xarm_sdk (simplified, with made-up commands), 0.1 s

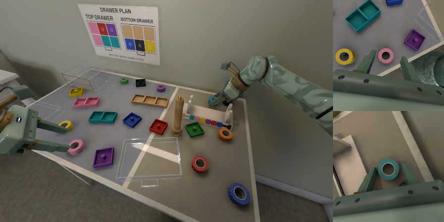R 720 -143 17, 21 46 -87, 91 -42 -1, 58. L 408 342 72, 33 -38 -86, -76 -64 -1, 61. Base. Head 8 45. Camera 247 12 390, 70 10 -70, 14 -99 0
right.set_servo_cartesian([720.3, -143.1, 16.9, -179.6, -30.0, 65.0])
right.set_gripper_position(445)
left.set_servo_cartesian([408.1, 341.6, 71.7, -179.1, -30.3, -50.3])
left.set_gripper_position(471)
base.move(0.0, 0.0, 0.0)
head.move(8.1, 44.6)

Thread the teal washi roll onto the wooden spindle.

right.set_servo_cartesian([720.4, -143.3, 16.8, -179.7, -30.0, 65.0])
right.set_gripper_position(321)
left.set_servo_cartesian([407.9, 341.4, 71.9, -179.1, -30.3, -50.3])
